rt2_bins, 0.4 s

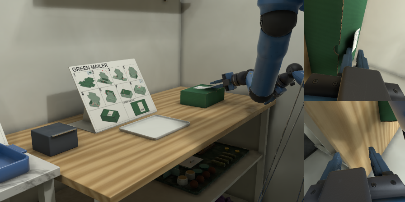R 411 -238 881, 71 0 -70, 70 0 71, 66. L 648 -110 923, 90 29 -31, 29 9 95, 14. Base. Camera -537 1201 1255, 78 -58 -24, -60 -80 0

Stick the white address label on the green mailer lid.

0 128 128 128 128 128 128 76 109 122 135 128 128 128 216 128 128 128
